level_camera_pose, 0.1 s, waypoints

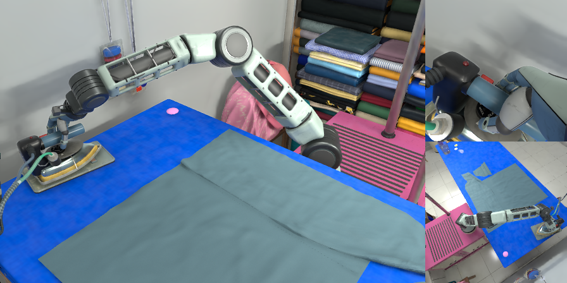R -440 645 949, -21 95 -22, -73 0 68, 45, tips 13 12 104, 16 72 105, 3 66 105, -10 65 102, -24 67 92. Camera 742, 0 56 83, 100 0 0
R390661487479595478427500568045t500500500i500500500m500500500r500500500l500500500

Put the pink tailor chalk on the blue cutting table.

R390662487480596478427500568048t500497500i501499500m500505500r500505500l501504499
